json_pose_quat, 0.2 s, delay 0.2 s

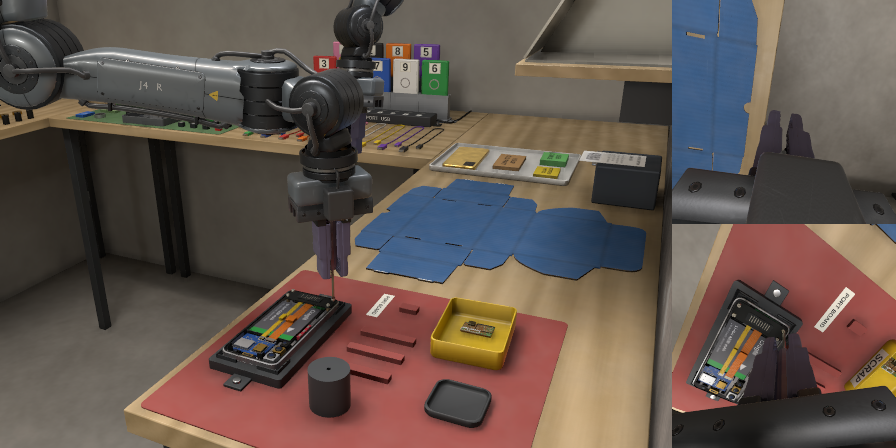R 412 -111 74, 1 0 -100, 72 69 0, 12. L 269 248 126, 0 -17 -99, -100 -1 0, 10. Base. Camera 754 -761 426, -42 83 -37, 89 45 -2
{"right": {"position": [0.412, -0.111, 0.074], "rotation": [0.003, 0.392, 0.920, 0.000], "gripper": 0.012}, "left": {"position": [0.269, 0.248, 0.126], "rotation": [0.061, 0.707, -0.702, 0.061], "gripper": 0.010}, "base": [0.000, 0.000, 0.000]}

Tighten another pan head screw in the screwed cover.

{"right": {"position": [0.411, -0.111, 0.072], "rotation": [0.002, 0.392, 0.920, -0.001], "gripper": 0.000}}
